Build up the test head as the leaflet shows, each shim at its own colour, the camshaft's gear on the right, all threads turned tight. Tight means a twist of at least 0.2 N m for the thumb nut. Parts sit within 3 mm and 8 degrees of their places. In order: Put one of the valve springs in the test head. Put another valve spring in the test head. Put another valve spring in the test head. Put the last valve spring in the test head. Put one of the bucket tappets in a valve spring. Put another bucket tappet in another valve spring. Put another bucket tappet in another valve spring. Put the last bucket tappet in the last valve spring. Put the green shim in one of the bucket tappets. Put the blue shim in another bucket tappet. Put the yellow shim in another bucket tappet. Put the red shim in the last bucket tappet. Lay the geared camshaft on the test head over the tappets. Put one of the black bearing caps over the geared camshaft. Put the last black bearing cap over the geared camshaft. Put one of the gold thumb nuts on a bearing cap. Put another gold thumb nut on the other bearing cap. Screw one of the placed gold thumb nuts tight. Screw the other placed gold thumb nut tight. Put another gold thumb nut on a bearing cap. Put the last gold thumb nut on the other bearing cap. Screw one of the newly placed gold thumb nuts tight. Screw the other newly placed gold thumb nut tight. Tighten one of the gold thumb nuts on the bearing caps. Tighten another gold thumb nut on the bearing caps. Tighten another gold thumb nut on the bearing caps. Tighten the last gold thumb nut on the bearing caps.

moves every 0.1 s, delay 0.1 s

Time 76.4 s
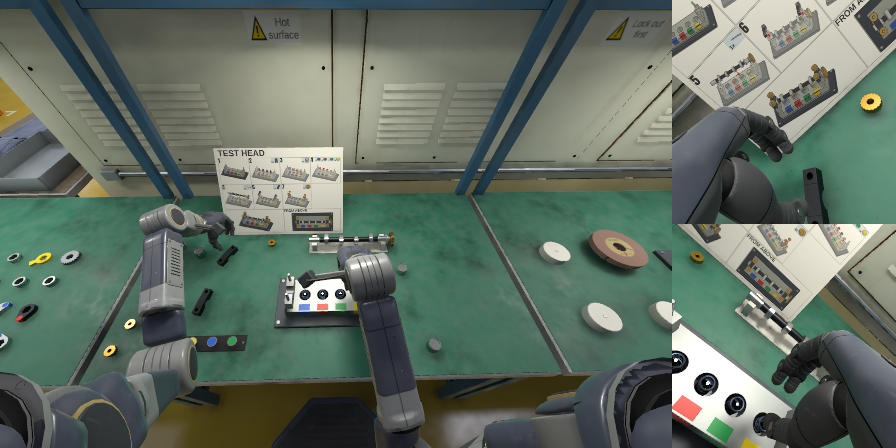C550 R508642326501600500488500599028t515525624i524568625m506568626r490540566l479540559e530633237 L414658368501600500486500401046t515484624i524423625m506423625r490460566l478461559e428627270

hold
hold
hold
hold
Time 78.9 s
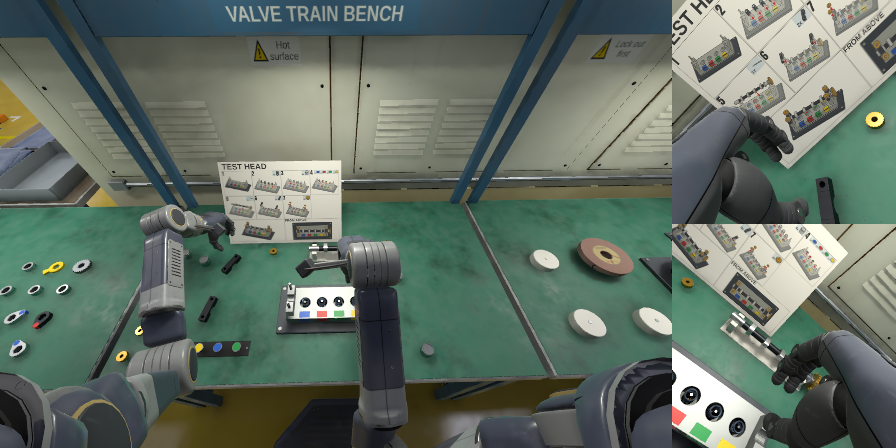C550 R508632326500600500488500599028t515525624i524568625m506568626r490540566l479540559e517627238 L413658367500600500486500401046t515484624i524423625m506423625r490460566l478461559e427627270

hold
hold
R503502499
R507506499
R513510500499500500500e513507502
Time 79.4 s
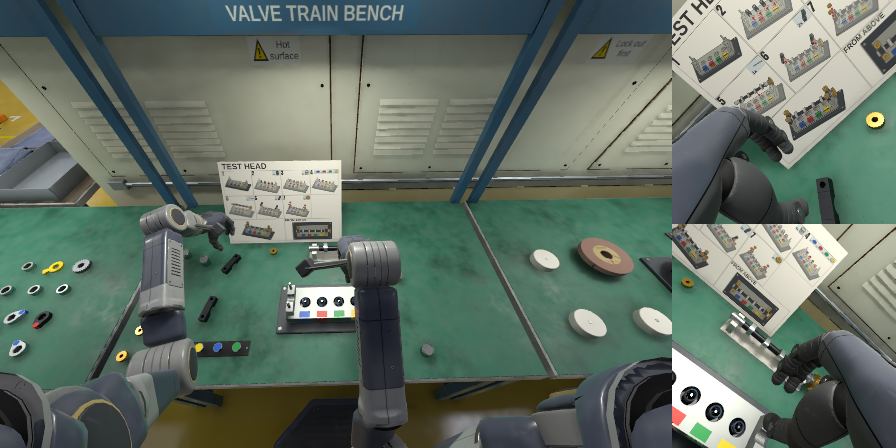C550 R508633326500600500488500599028t515525624i524568625m506568626r490540566l479540559e517627238 L413658368500600500486500401046t515484624i524423625m506423625r490460566l478461559e427627270

R518514501e519510503
R524518501498500500500e524512502
R529519500e529512502
R534519500498501500500e535512501
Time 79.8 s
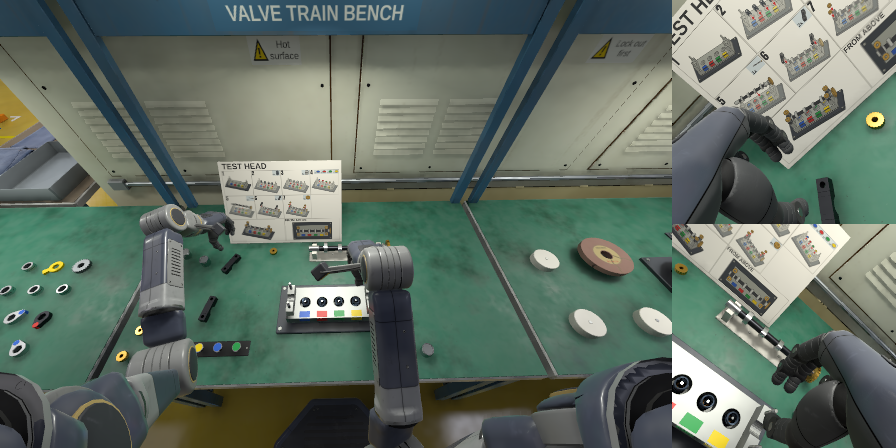C550 R517640326501600498488502599028t515525624i524568625m506568626r490540566l479540559e529633239 L413658367500600500486500401046t515484624i524423625m506423625r490460566l478461559e427627270

R539519500e539511500
R544517500499502501500e542510499
R547512499499502501500e544508498
R549508498500502500500e546504497
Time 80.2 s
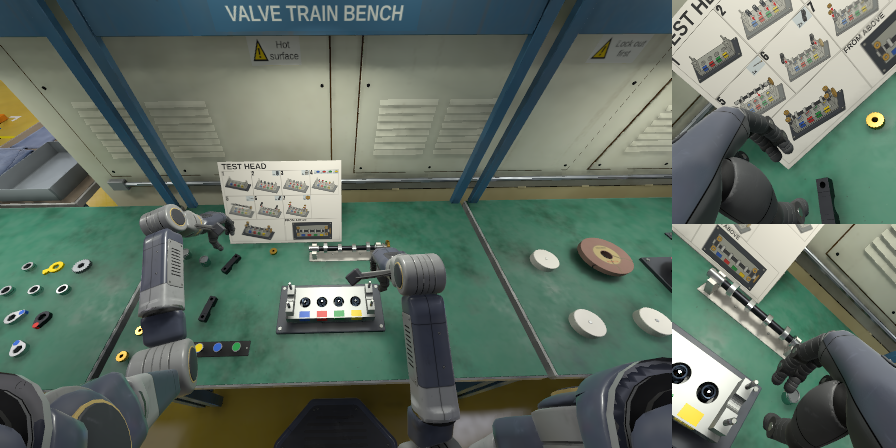C550 R531647327500600496490504599028t515525624i524568625m506568626r490540566l479540559e542636239 L413658367500600500486500401046t515484624i524423625m506423625r490460566l478461559e427627270

R549504497501502500500e546501495
R546499497501502500500e544498495
R544495496501503500500e541495495
R539492496e539493495
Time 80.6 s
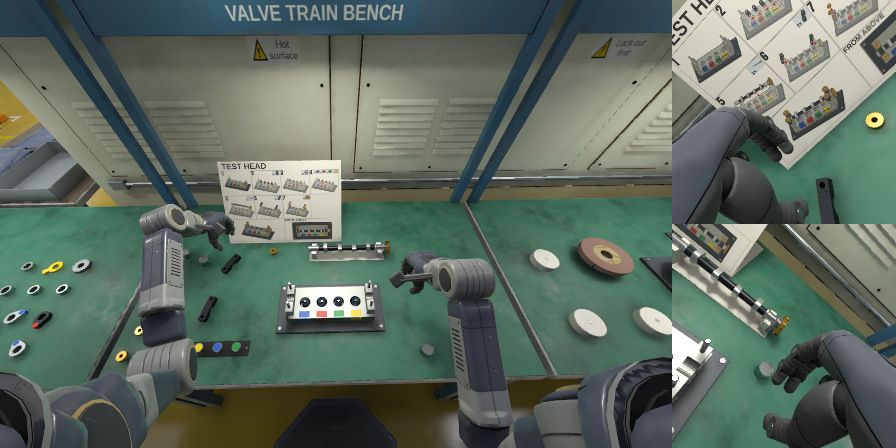C550 R554649327500600496493504600028t515525624i524568625m506568626r490540566l479540559e567636237 L413658367500600500486500401046t515484624i524423625m506423625r490460566l478461559e427627270

R535490496502501500500e535491494
R530489496502501500500e530491494
R524490496502501500500e525492496
R517491497e519493497
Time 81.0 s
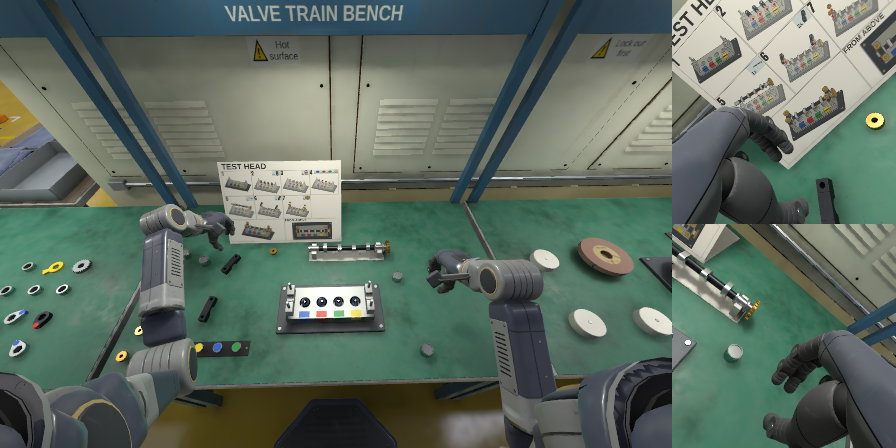C550 R568645326500600499495501600028t515525624i524568625m506568626r490540566l479540559e577633235 L413658368500600500486500401046t515484624i524423625m506423625r490460566l478461559e427627270

R511493498e513494499
R506497498e507497500
Re502500500
hold
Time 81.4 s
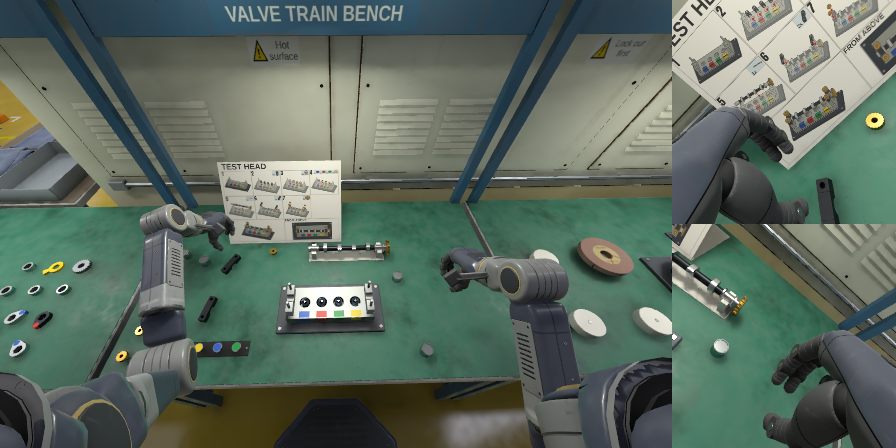C550 R573642325500600500495500600028t515525624i524568625m506568626r490540566l479540559e583631234 L413658368500600500486500401046t515484624i524423625m506423625r490460566l478461559e427627270

hold
R500501499 L500501499
R500507499e501507500 L500506499e500507501
R500515499e501516500 L500515499e500516501
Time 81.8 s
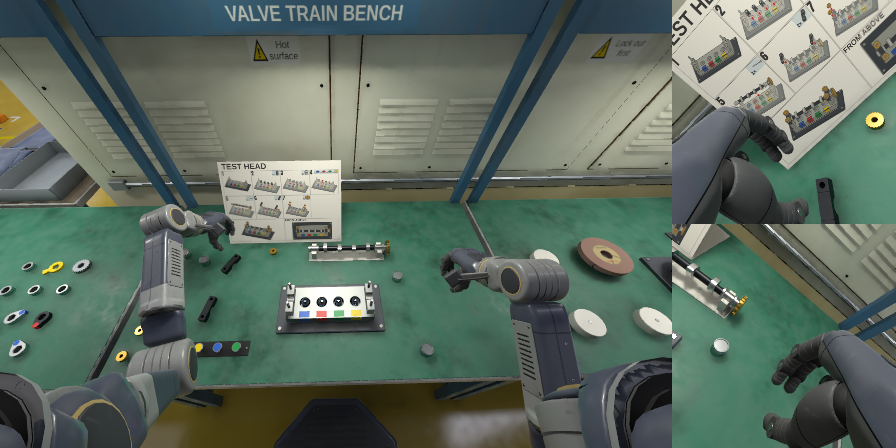C550 R573643325500600500495500600028t515525624i524568625m506568626r490540566l479540559e583631234 L413658368500600500486500401046t515484624i524423625m506423625r490460566l478461559e427627270

R500521499e500521500 L500521499e500521501
R500522499e498521499 L500522499e500521500
R500520499e499520499 L500520499e500520500
R500514498e504518502 L500514499e499518502
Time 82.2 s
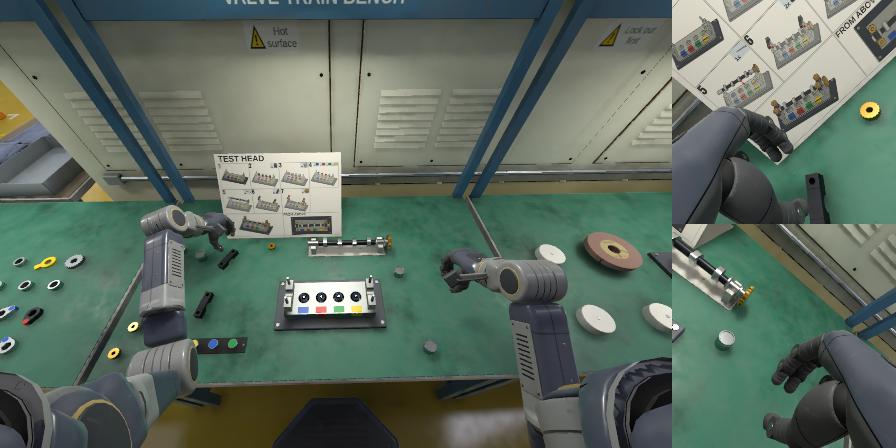C550 R573643325500600500495500600028t515525624i524568625m506568626r490540566l479540559e583631233 L413659367500600500486500401046t515484624i524423625m506423625r490460566l478461559e427627270

R500506498e504509502
Re502502501
hold
R500500499
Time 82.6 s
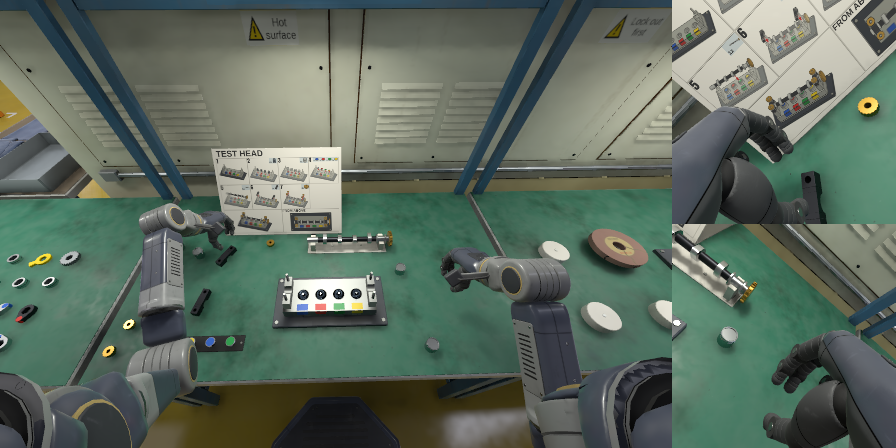C550 R573642325500600500495500600028t515525624i524568625m506568626r490540566l479540559e583631234 L413658368500600500486500401046t515484624i524423625m506423625r490460566l478461559e427627271

hold
L498501499
L489503499500497500500
R500500499 L477506500500494500500
L465509500500491500500
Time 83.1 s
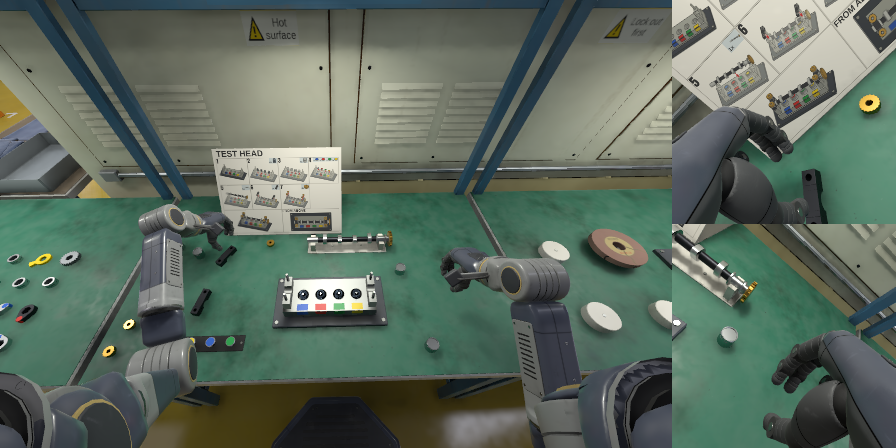C550 R573642325500600500495500600028t515525624i524568625m506568626r490540566l479540559e583631234 L410659368500600500488500401046t515484624i524423625m506423625r490460566l478461559e426627271

L458511500500489500500
L456511500500488500500
L460510500500489501500
L469507499500491501500
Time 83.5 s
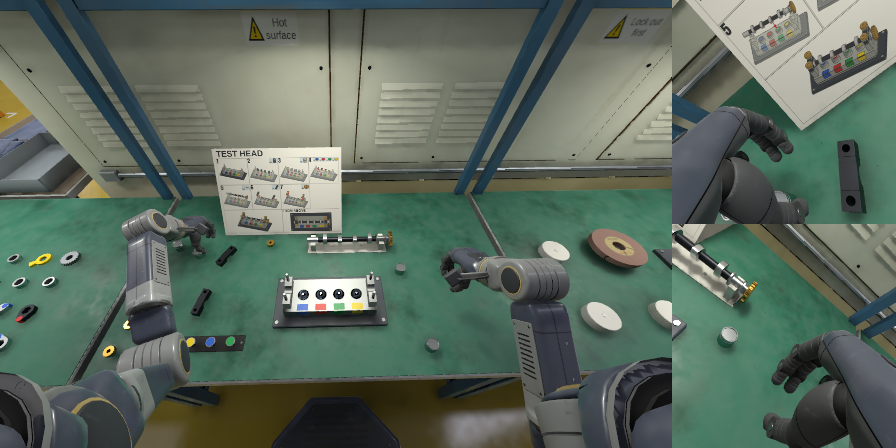C550 R573642325500600500495500600028t515525624i524568625m506568626r490540566l479540559e584631234 L392664368501600500505499400046t515484624i524423625m506423625r490460566l478461559e422624273

L479505499500494500500
L489501499
L497500499
hold
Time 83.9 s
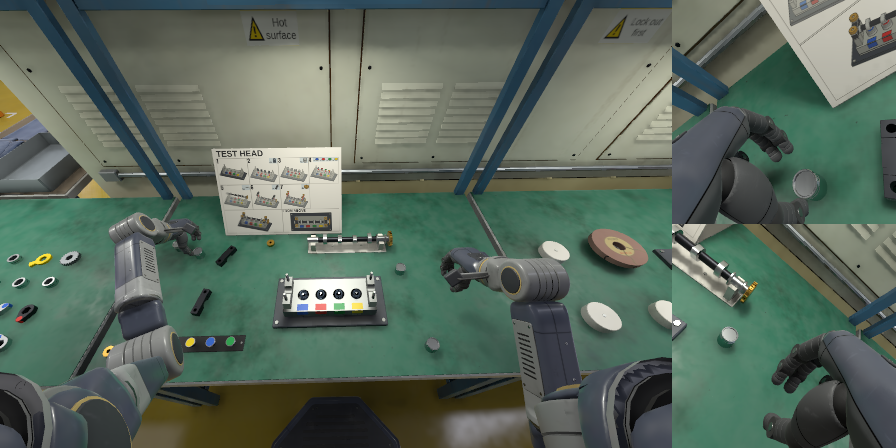C550 R573642325500600500495500600028t515525624i524568625m506568626r490540566l479540559e584631234 L384666368501600499512499401046t515484624i524423625m506423625r490460566l478461559e420623274

hold
L502504498
L502510497
L502513497
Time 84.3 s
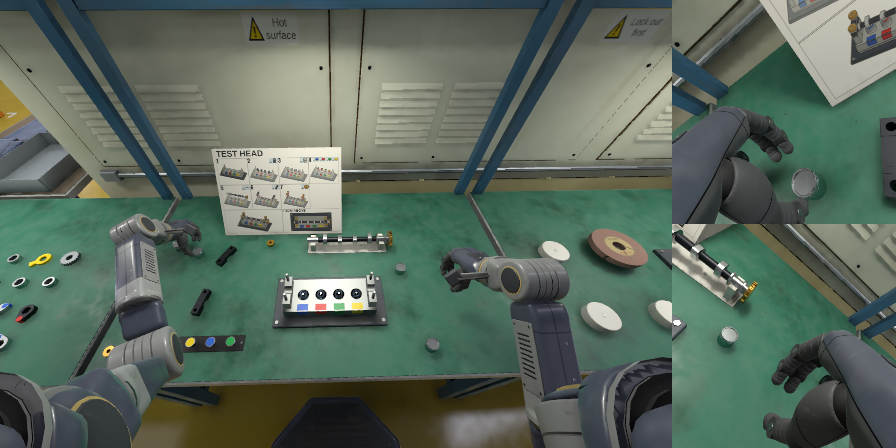C550 R573642325500600500495500600028t515525624i524568625m506568626r490540566l479540559e584631234 L385668367500600500512500401046t515484624i524423625m506423625r490460566l478461559e421623273

L502512497
L502510498
L502508498
L501504498
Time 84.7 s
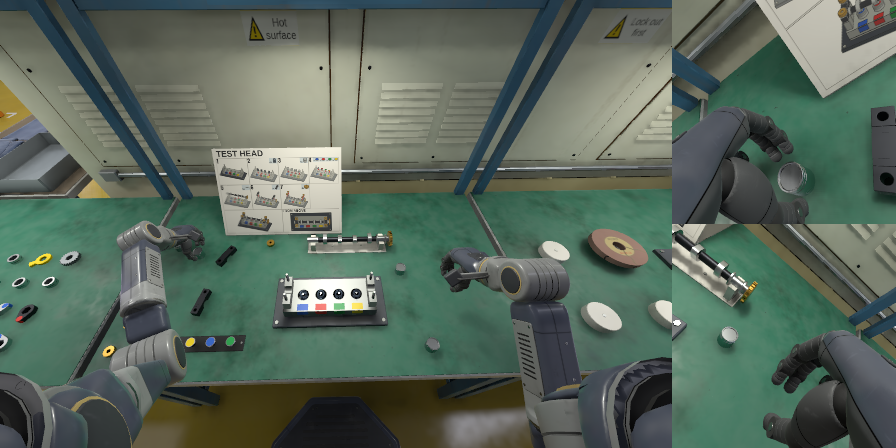C550 R573642325500600500495500600028t515525624i524568625m506568626r490540566l479540559e584631234 L385673367500600499512499401046t515484624i524423625m506423625r490460566l478461559e422624272

hold
hold
Lt500495500i500504500m500504500
Lt500487500i500512500m500512500
Li500512500m500512500
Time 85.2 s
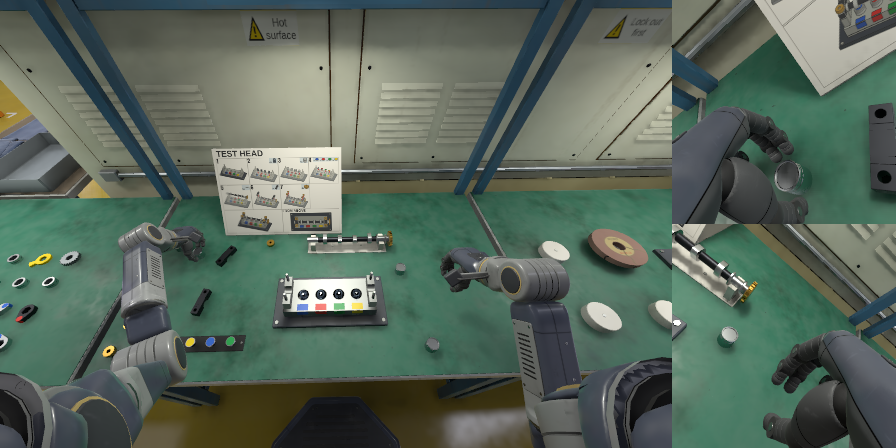C550 R573642325500600500495500600028t515525624i524568625m506568626r490540566l479540559e584631234 L385673367500600500512500401036t515479624i524428626m507428626r490460566l478461559e422624272

Lt500498500i500502500m500502500
Lt501490498i499504499m500504498r500500498l501500499
Lt502478493i499509497m499509496r500500497l501500497
Lt503472490i498514496m499513495r500500497
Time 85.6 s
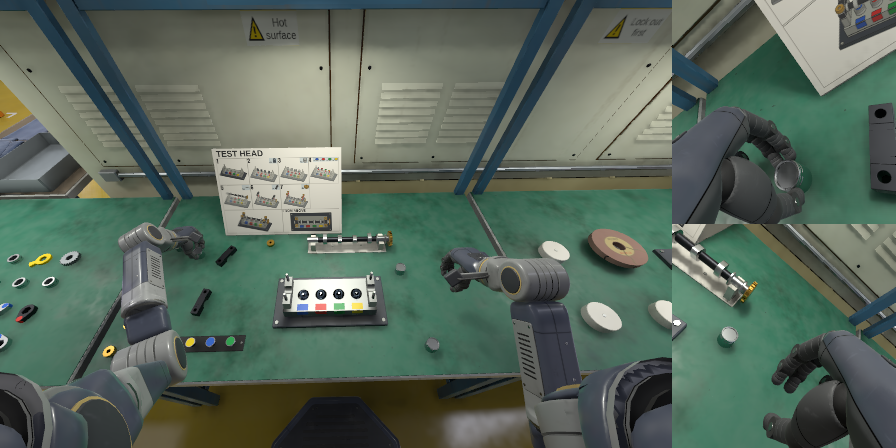C550 R573642325500600500495500600028t515525624i524568625m506568626r490540566l479540559e584631234 L385673367500600500512499401025t515473624i523432625m507432625r490460565l479461559e422624272

Lt502475491m499513495r500500497l501500497
Lt502474490i498516495m500515494r500500497
L500499499501500501500r500500497l500500498
L500498499r500500497l500500498
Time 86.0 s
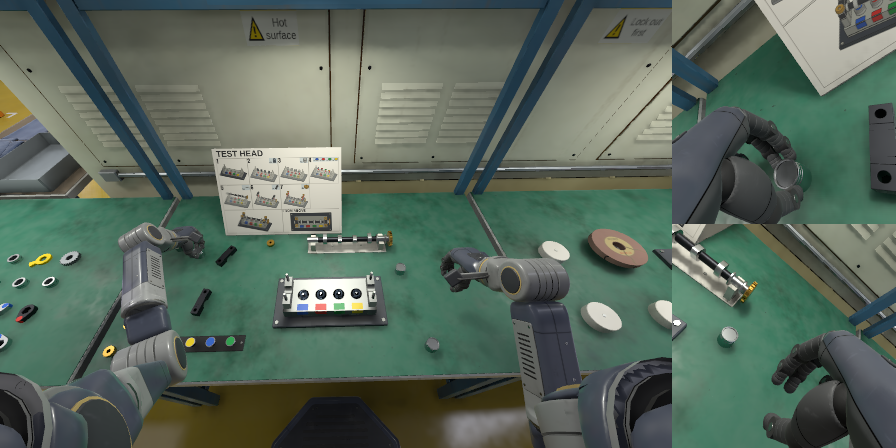C550 R573642325500600500495500600028t515525624i524568625m506568626r490540566l479540559e584631234 L385673367500600500512500401022t515471624i524434625m506433625r490460561l479460555e422625272

L501495499l500500498
L503489498500499500500r500499497l500499498
L507483497
L517478493500499500500
